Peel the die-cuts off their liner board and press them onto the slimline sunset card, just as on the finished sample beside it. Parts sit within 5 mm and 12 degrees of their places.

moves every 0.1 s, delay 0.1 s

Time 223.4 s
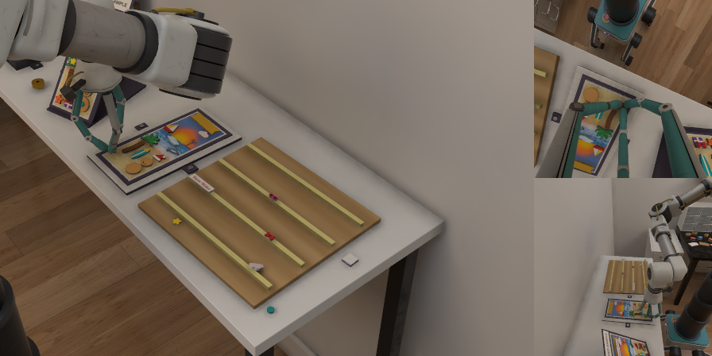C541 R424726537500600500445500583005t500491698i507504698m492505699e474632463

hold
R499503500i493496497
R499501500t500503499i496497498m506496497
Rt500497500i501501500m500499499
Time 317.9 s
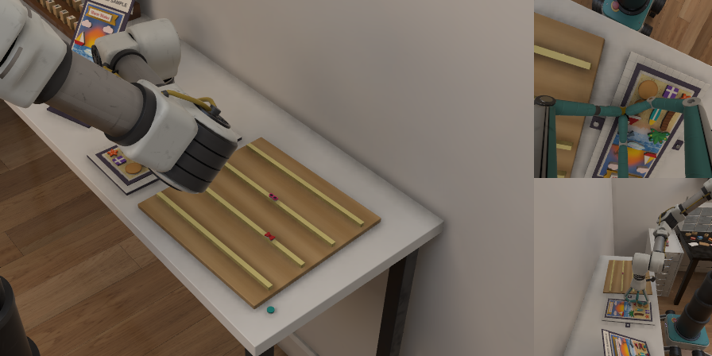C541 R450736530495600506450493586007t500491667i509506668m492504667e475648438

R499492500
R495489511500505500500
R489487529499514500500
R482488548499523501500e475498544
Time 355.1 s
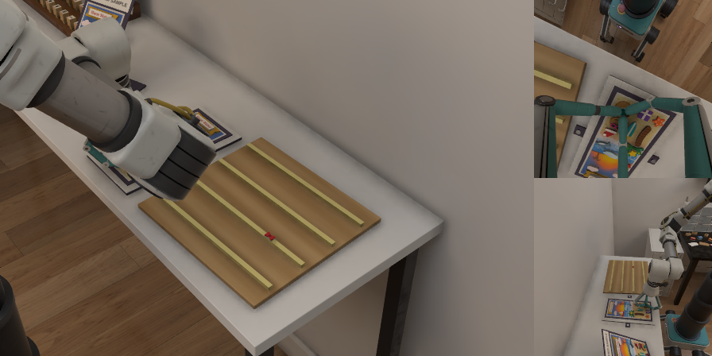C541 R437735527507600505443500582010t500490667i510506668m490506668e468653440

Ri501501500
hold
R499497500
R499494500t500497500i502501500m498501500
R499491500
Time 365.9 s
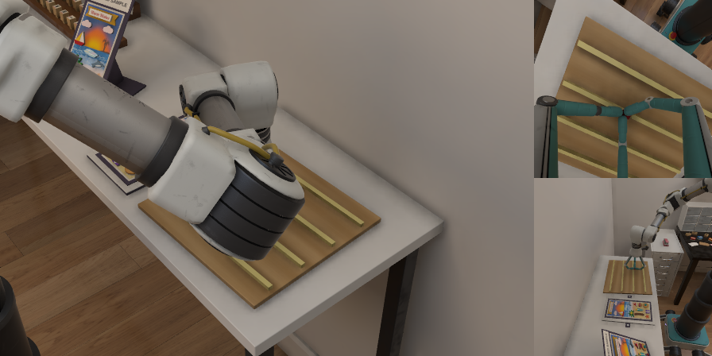C541 R493730484501600500435500576005t500492667i508504667m491504668e493633396

hold
R493498504
R486498510
R471497521
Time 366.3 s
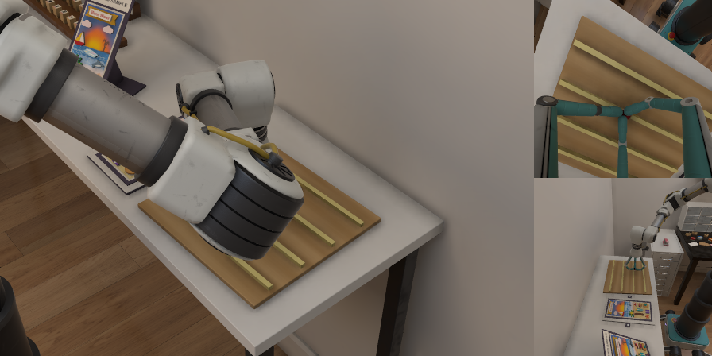C541 R492730485500600500436500576005t500492667i508504667m491504668e493634397

R458498532
R447498539
R441498543
R439498544
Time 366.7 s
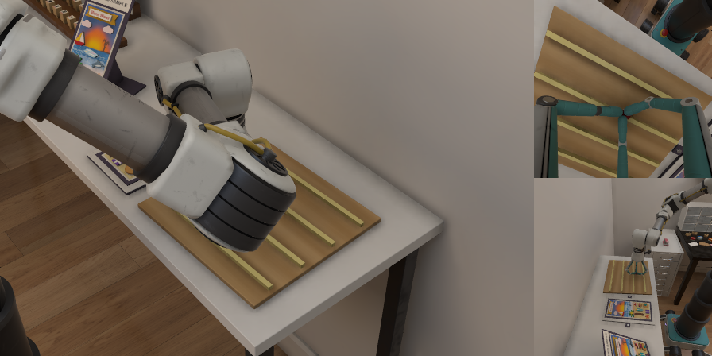C541 R480730494500600500435500576005t500492667i508504667m491504668e489639408

R439499545
R439499546500501500500
R439499546e476515550
R439499545e474513551
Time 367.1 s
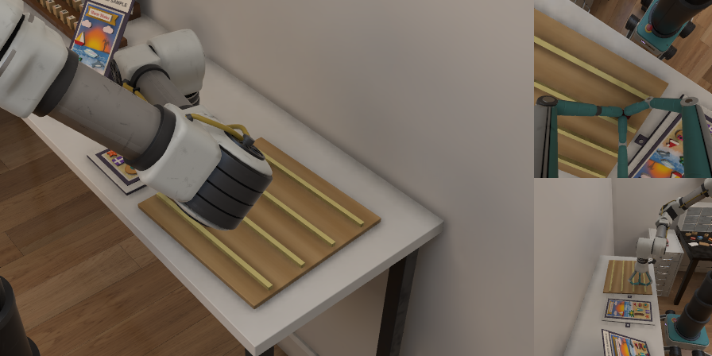C541 R461730509500600500436500577005t500492667i508504667m491504668e482646424

R439499545
R441500544
R443502541
R453504533
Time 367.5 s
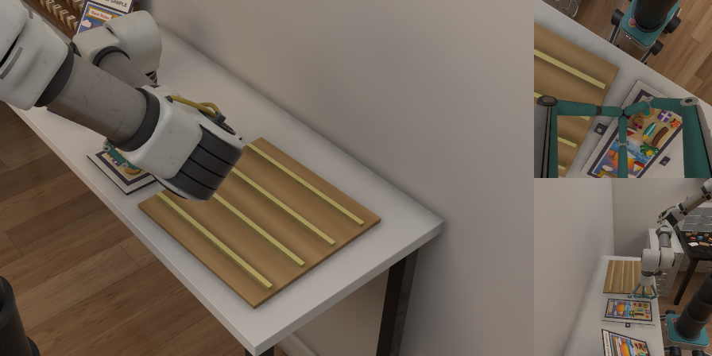C541 R442730523500600500436501577005t500492667i508504667m491504668e472649440

R466505524
R481503514
hold
hold
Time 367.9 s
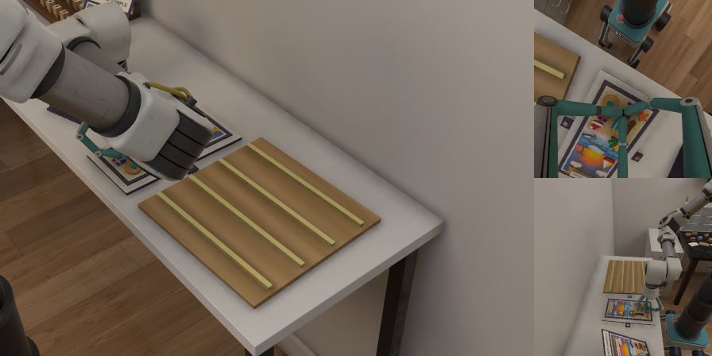C541 R431732531500600499436501577005t500492667i508504667m491504668e466650447

hold
hold
R498504501
R498508502
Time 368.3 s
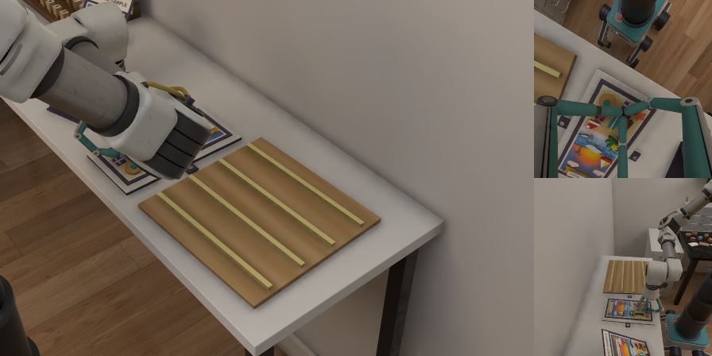C541 R431732531500600500436500577005t500492667i508504667m491504668e466651447

R498509501
R499508501
R499505500
R499503500
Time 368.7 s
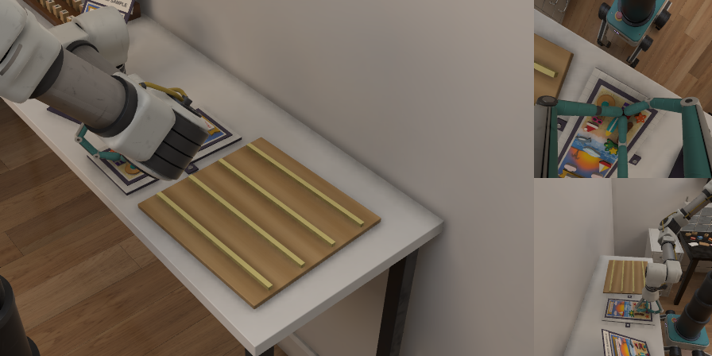C541 R431734531500600500436500577005t500492667i508504667m491504668e465651447

Rt500499500i500500499m501500499
Rt500497501i501501500m499501500
Rt500495501i503502500m498502500
hold
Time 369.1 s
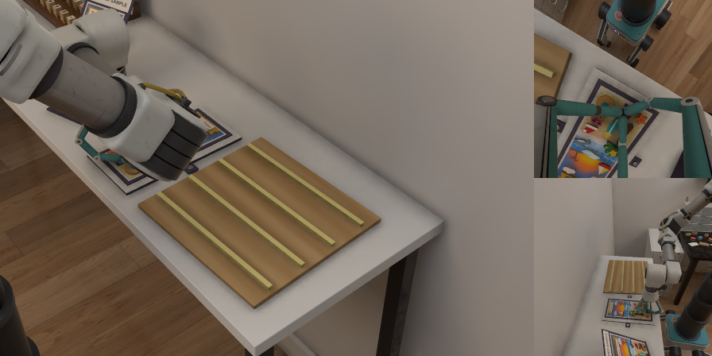C541 R431735531500600500436500577007t500491667i508504667m491505667e465651447

Rt500498500
hold
R498497500
R498494500t500497500i502502500m497502500
R499491500
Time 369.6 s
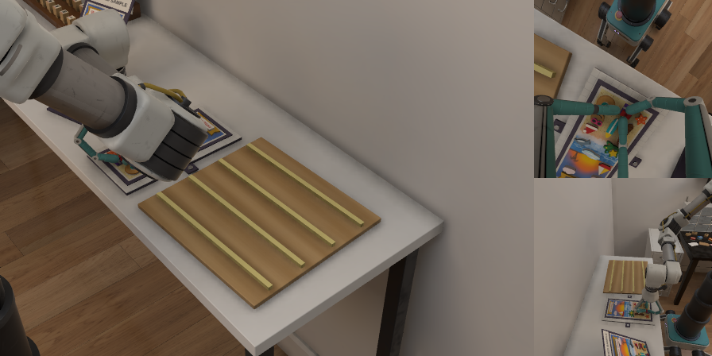C541 R431735531500600500436500577012t500488668i511506667m490506668e465651447

R499489500
hold
hold
hold
